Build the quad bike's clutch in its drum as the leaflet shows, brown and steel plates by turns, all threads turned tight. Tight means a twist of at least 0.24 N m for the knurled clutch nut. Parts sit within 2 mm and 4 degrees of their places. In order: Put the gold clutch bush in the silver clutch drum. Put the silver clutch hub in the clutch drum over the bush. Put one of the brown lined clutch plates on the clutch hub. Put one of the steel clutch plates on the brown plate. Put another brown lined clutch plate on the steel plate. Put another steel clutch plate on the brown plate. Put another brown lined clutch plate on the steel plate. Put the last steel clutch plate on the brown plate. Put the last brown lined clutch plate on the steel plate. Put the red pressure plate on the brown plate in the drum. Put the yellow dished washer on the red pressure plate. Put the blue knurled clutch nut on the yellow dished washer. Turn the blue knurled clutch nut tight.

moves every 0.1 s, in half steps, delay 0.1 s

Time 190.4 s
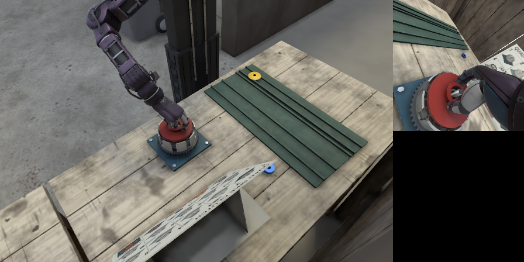C551 R472671394499600498592500460042t513512604i520566605m505567605r491536547l482535543e418612458

R502510501
R502510501
hold
R502498501
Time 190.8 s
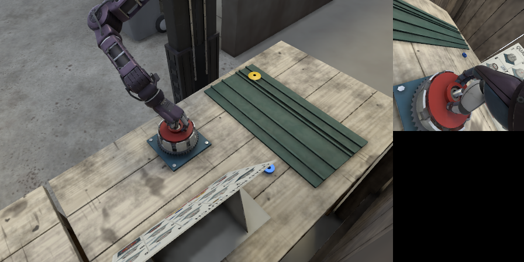C551 R472673394499600498592500460042t513512604i520565605m506567605r491536547l482535543e419613458

hold
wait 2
Rt504531491
hold
Rt502516497i499492499m500492498
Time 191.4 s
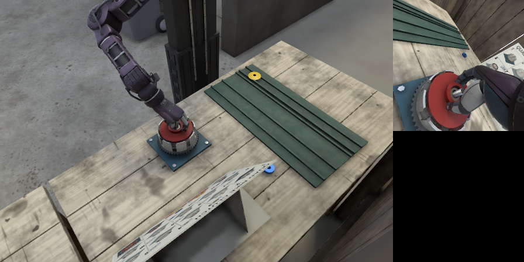C551 R472673394499600498592500460042t513512604i520565605m506567605r491536547l482535543e419613458

Rt499500500i500499500m500499500
Rt500498500i500502500m500502500
Rt500497500i500504500m500504500
Rt500491500i500511500m500511500r500500501l500500501
Rt500491500i499510500r501497503l501497503
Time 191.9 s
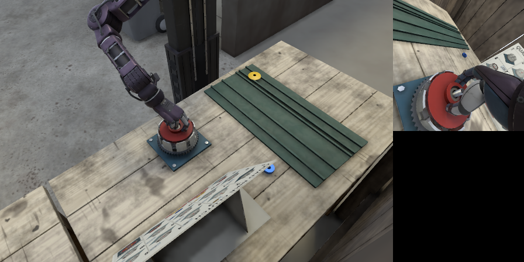C551 R472673394499600498592500460047t513508604i521568605m506569605r491536547l482535543e419613458

Rt500495500i499505500m500504500r500498505l500499503
Rt500500499r500499503l501498505
Rt500502500r500500502
Rm499499500r500500502l501499503
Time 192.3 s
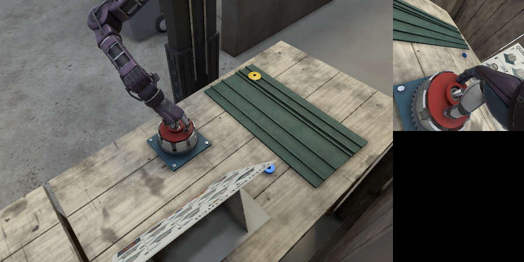C551 R472673394499600498592500460062t513501604i520576605m506576605r491534551l482534546e419613458

hold
Rr500500502l500500501
Rr500500502l500500501
R502492501
R502464501
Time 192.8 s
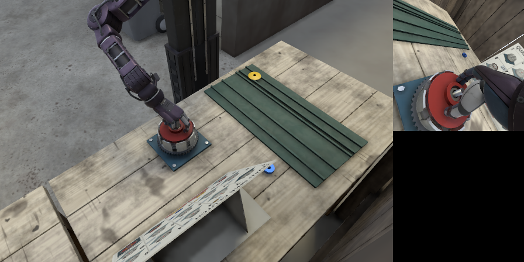C551 R472673394499600498592500460060t513503604i520576605m505576605r492533554l482532550e419613458

R504438501500496500500r500500501
R507444505500484500500
R511466504500468500500
R519482505500460500500
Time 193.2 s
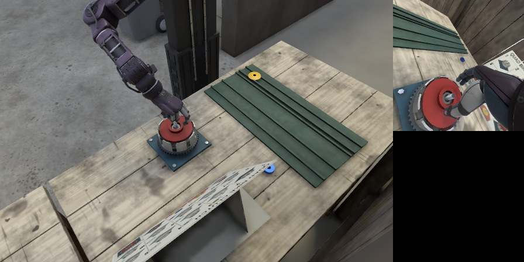C551 R473663395499600498594500467060t513503604i520576605m505576605r492533555l482532550e417609457

R527486508502458501500
R537488515502460501500
R544488519501458498500
R550490521501458498500
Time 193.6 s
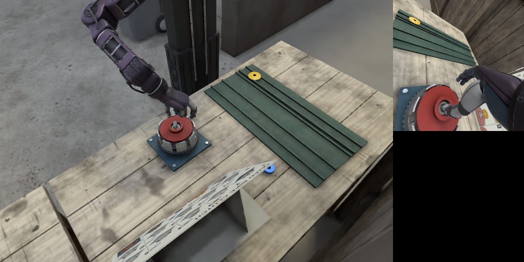C551 R478661396500600499600500494060t513503604i520576605m505576605r492533555l482532550e418606451

R555492524500458500500
R562492528500460500500
R565494532500460500500
R570496536501458498500
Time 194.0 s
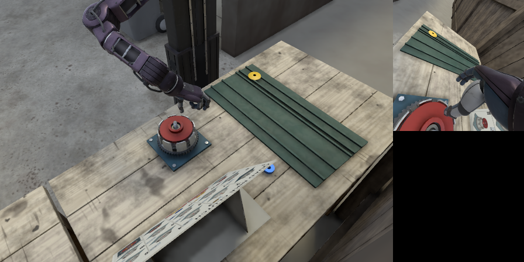C551 R489659401500600499597500523060t513503604i520576605m505576605r492533555l482532550e422604443

R573498539501458498500
R576500542501458498500e547524462
R576500547500460500500e550518459
R577502551500460500500e552516460
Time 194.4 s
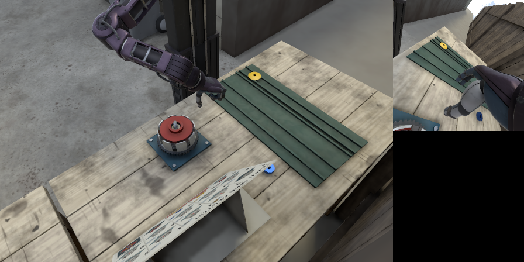C551 R503659409501600499587500550060t513503604i520576605m505576605r492533555l482532550e430608435

R575504555503460499500e557522464
R572506558503460499500e560522468
R570508562501458498500e564520469
R568510567500458500500e565518470
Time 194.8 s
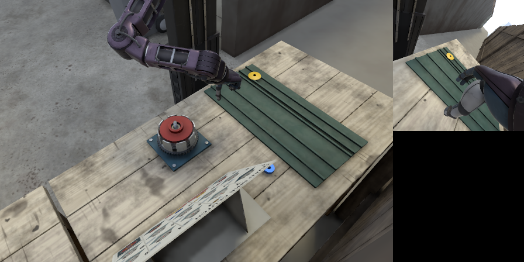C551 R517660420501600500570499572060t513503604i520576605m505576605r492533555l482532550e441612427

R566510568500458500500e569516471
R562512571500460500500e570512474
R560514573501460498500e571510476
R555516575501460498500e575508478
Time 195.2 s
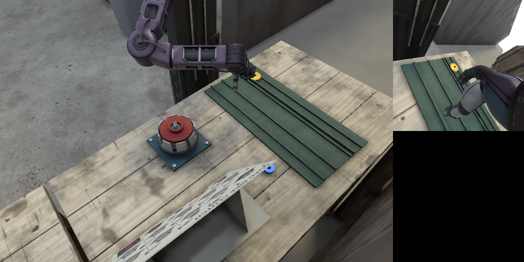C551 R530662433501600500547499588060t513503604i520576605m505576605r492533555l482532550e455615422

R551516578502458501500e579506479
R547518578502458501500e581502484
R543520577502458501500e584500488
R537522575501460498500e583496491
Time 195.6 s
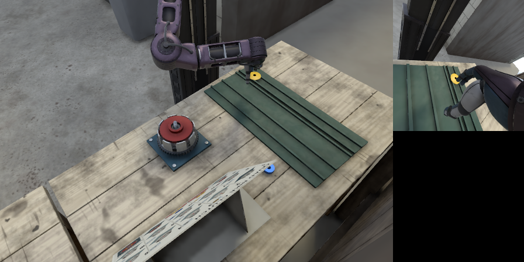C551 R540666448501600501520499598060t513503604i520576605m505576605r492533555l482532550e471617418

R534524573500460500500e588494496
R531526570500460500500e588492500
R528528567500458500500e590490505
R525528561500458500500e589488509
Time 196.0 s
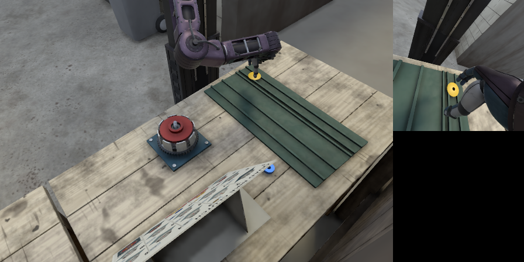C551 R546671462500600501491499600060t513503604i520576605m505576605r492533555l482532550e489616417

R521530556500460500500e589486515
R518532548502460501500e585484518
R516534541500460500500e578490526
R513536533500458500500e572492530
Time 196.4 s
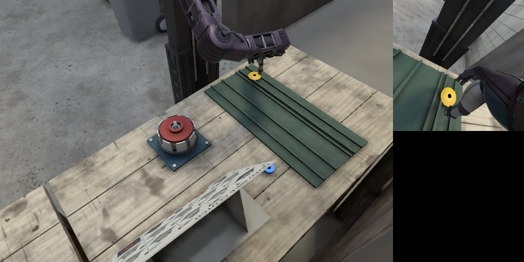C551 R550678472499600502464498593060t513503604i520576605m505576605r492533555l482532550e506613419

R509536527500460500500e562500535
R507532516500466500500e544504530
R503526510500474500500
R500514504500486500500
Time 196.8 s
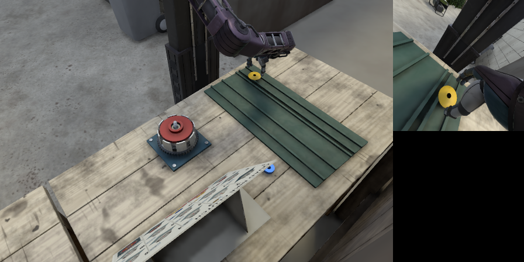C551 R552685476499600502441498581060t513503604i520576605m505576605r492533555l482532550e519613426

hold
hold
hold
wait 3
R499500502
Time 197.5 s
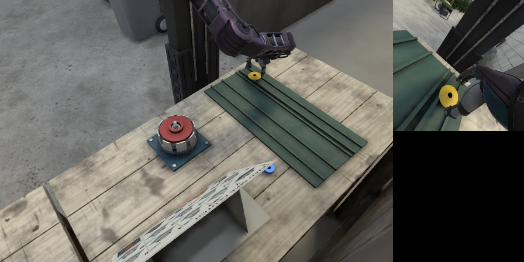C551 R552686476499600502438498578060t513503604i520576605m505576605r492533555l482532550e520614427

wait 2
R499502504
R499506504
R499512504
R501512503
R501512503
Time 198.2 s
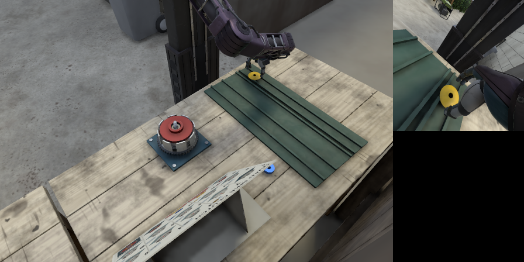C551 R552687477499600502438498578060t513503604i520576605m505576605r492533555l482532550e520614428

R499512502
R499512504
R499512504
R501512503
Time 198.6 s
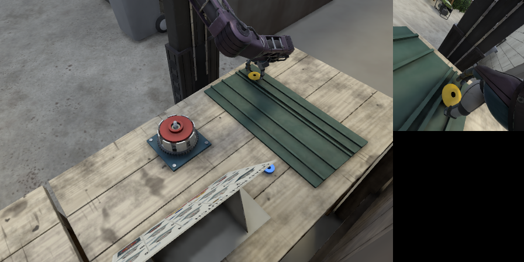C551 R552690477498600502438498578060t513503604i520576605m505576605r492533555l482532550e520616429

R501512503
R501512503
R499512502
R500510500
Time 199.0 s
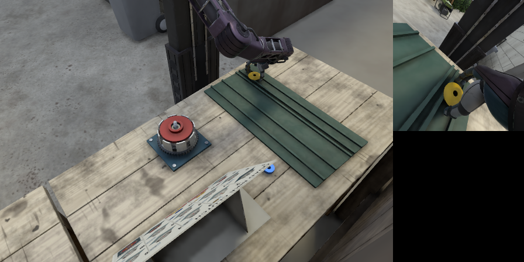C551 R552692477498600502438498578060t513503604i520576605m505576605r492533555l482532550e520617430

R500508500
R499500502
hold
R502500501t500501500
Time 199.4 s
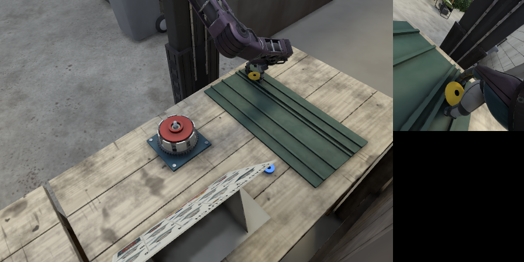C551 R551693477499600502438498578061t513502604i520576605m505576605r492533555l482532550e520618430

hold
hold
hold
R501498503
R501496503
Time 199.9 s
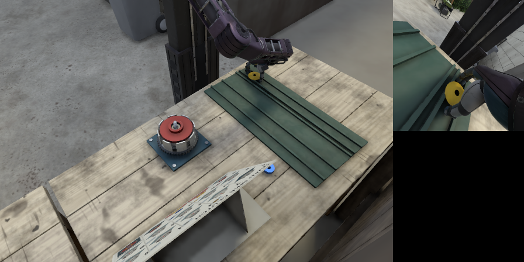C551 R552693477499600502438498578060t513503604i520576605m505576605r492533555l482532550e520618430

hold
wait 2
Rt500507500i498493500m498494500
hold
Rm499494500
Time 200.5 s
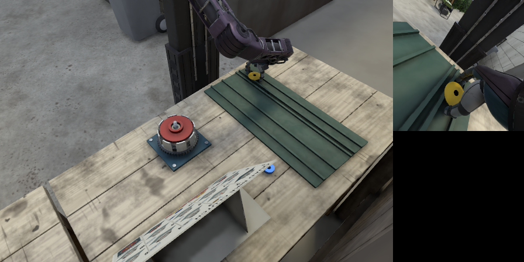C551 R552693477499600502438498578057t513504604i519574605m504574605r492533555l482532550e520618430

Rm500496500
Rt499503500i499496500
Rt499505500i499495500m500496499
Rt499506500i499494500m500495499
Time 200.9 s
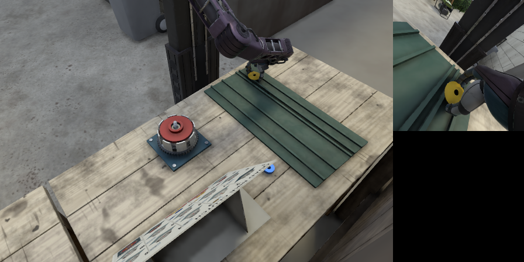C551 R552693477499600502438498578049t513508604i518570605m503569606r492533555l482532550e520618430

Rt500508500
Rt501510500m501495499
Rt501511499i501497499
hold
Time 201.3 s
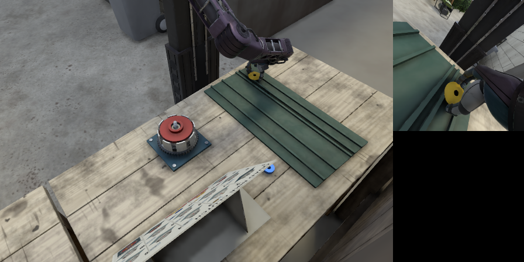C551 R552693477499600502438498578047t512508605i517568606m503567605r492533555l482532550e520618430

hold
hold
R499494502
R499488502
